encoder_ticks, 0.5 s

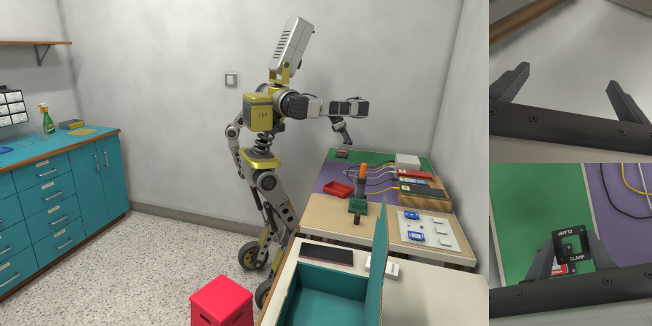R joints 87 4 -99 92 -120 100 125, 463 -10 914, 42 -33 -85, -61 -79 0, 47. L joints -40 18 -13 60 22 42 46, 126 309 542, 86 -2 -51, -37 68 -64, 110. Torso joints 405. Base. Camera -550 -1454 1412, 26 90 -35, 96 -28 0
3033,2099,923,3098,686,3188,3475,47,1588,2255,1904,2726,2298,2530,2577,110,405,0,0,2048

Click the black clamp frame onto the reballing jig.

2967,1958,886,2903,645,3129,3456,37,1589,2255,1904,2725,2298,2531,2578,110,405,0,0,2048
